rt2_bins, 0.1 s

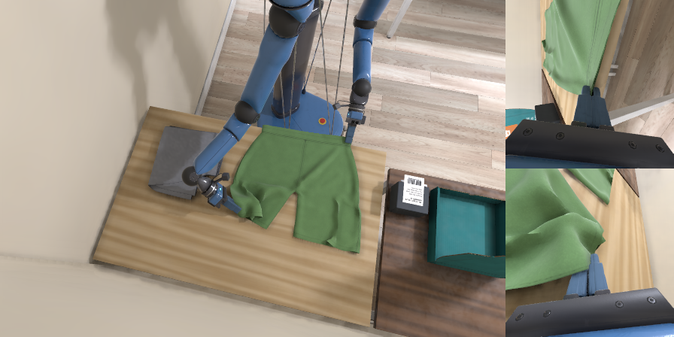R 407 -618 40, 74 40 -54, 66 -27 71, 6. L 391 -53 13, 62 -60 -50, -36 35 -86, 3. Base. Camera 679 -681 1280, -29 15 -94, 51 86 -2

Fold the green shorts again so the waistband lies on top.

0 128 127 129 127 128 127 238 128 128 128 128 128 128 247 128 128 128
